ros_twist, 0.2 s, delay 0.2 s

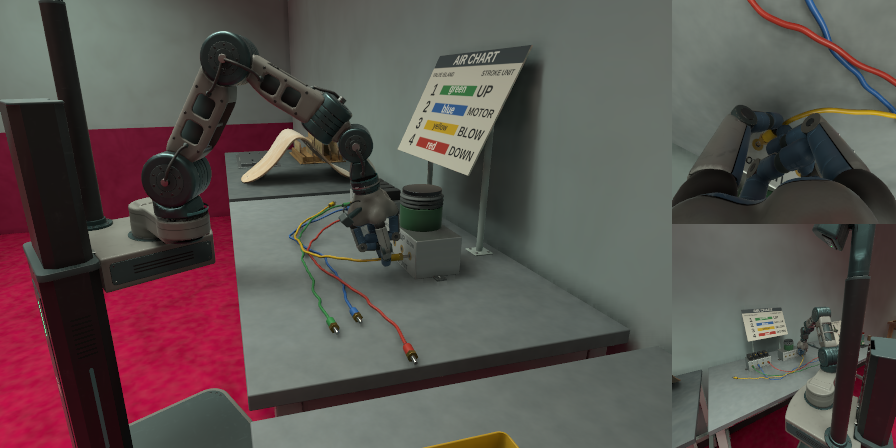R 389 -450 47, 22 -12 -97, 48 88 0, 0, tips 0 -15 156, -16 0 128, 0 0 148, 23 0 96. Base. Camera -270 -1094 420, 60 74 -31, 77 -63 -1

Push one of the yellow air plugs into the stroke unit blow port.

twist: {linear: {x: 0.014, y: -0.005, z: -0.003}, angular: {x: 0.00, y: 0.00, z: 0.00}}
gripper: {position: 0.000}
thumb: {thumb_x: 0.000, thumb_y: 0.000, thumb_z: 0.000}
index: {index_x: 0.000, index_y: 0.000, index_z: 0.000}
middle: {middle_x: 0.000, middle_y: 0.000, middle_z: 0.000}
ring: {ring_x: 0.000, ring_y: 0.000, ring_z: 0.000}
cmd_vel: {linear: {x: 0.000, y: 0.000}, angular: {z: 0.00}}
